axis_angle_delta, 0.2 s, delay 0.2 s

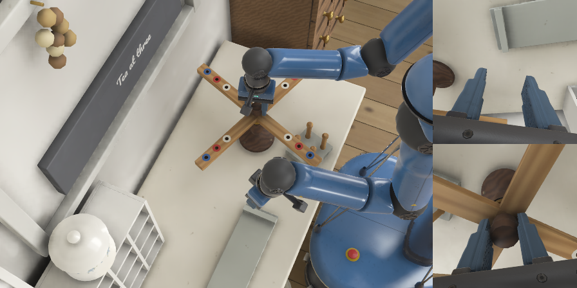R 485 44 834, 0 0 -100, 96 27 0, 33. L 371 293 859, 23 -8 -97, 34 94 0, 46. Base. Camera 158 808 2239, 24 -39 -89, -90 -42 -6

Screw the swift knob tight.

right position: 0.0 0.0 0.1; rotation: 0.00 0.01 -1.00 1.5; gripper: 5.4
left position: 0.0 0.0 0.0
base: 0.0 0.0 0.0
